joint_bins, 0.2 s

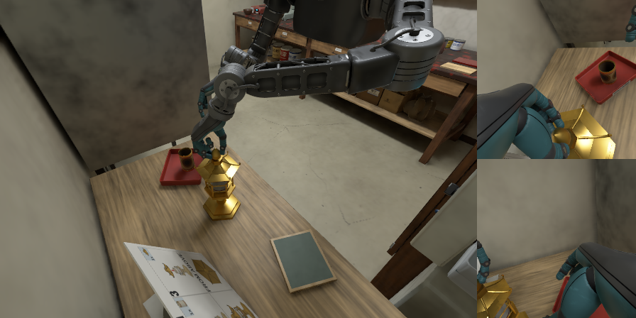R joints 11 15 -36 115 -3 -64 86, 533 -8 266, 30 64 -71, 90 -44 -1, 42, tips 15 8 124, 15 85 126, 7 44 74, -10 40 66. L joints 77 38 -88 79 78 -58 6, 629 174 256, -17 13 -98, -79 57 22, 21, tips 16 -27 124, 23 -63 125, 5 -62 125, -10 -43 56. Torso joints 529. Camera 847 652 690, -40 -63 -66, -84 55 -2

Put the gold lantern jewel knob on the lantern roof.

128 128 128 128 128 128 128 112 128 128 128 128 128 128 128 128 128 128 128 128 123 120 139 108 162 116 33 15 128 128 128 128 128 128 128 128 128 128 128 128 128
